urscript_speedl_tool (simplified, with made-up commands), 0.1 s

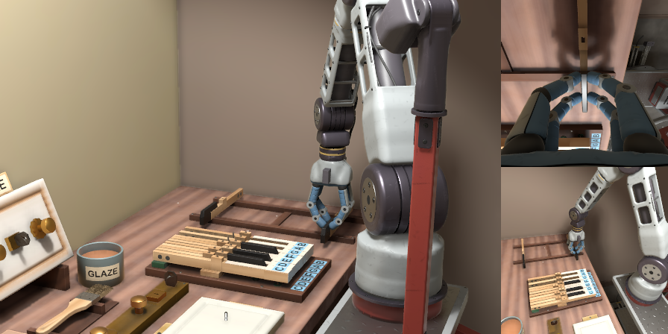R 187 658 1815, 0 100 0, 93 0 -36, 6, tips 19 -11 147, 18 11 146, -18 10 147, -18 -11 147. Camera 708, 0 28 96, 100 -1 0

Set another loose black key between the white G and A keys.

speedl(in_tool([0.000, 0.000, -0.023, 0.00, 0.00, 0.00]), a=5)
rq_move(255)
set_thumb([0.000, 0.030, -0.011])
set_index([0.000, -0.035, -0.024])
set_middle([0.000, -0.035, -0.024])
set_ring([0.000, 0.035, -0.024])
